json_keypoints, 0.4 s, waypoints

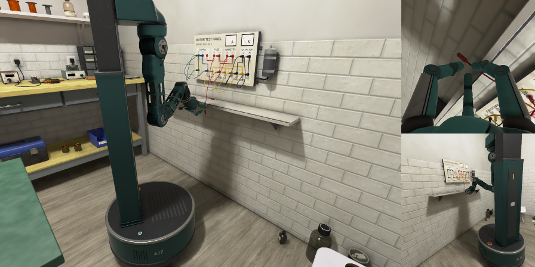R 403 233 776, 81 41 -42, 37 20 91, 19, tips 0 -19 151, 15 9 151, -15 9 151. Base. Camera -40 -1054 1133, 30 88 -37, 95 -32 1
{"arm": {"points": [305.6, 183.7, 826.1, 395.6, 229.0, 758.0, 409.9, 236.7, 793.1], "thumb": [0.0, -18.7, 151.1], "index": [14.8, 8.6, 150.8], "middle": [-14.8, 8.5, 150.7]}, "base": [0.0, 0.0, 0.000]}

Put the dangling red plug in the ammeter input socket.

{"arm": {"points": [328.6, 197.0, 798.5, 423.3, 244.4, 739.6, 434.0, 250.4, 771.4], "thumb": [0.0, -15.5, 150.8], "index": [11.5, 6.1, 150.2], "middle": [-11.7, 6.8, 150.0]}, "base": [0.4, 0.0, 0.000]}
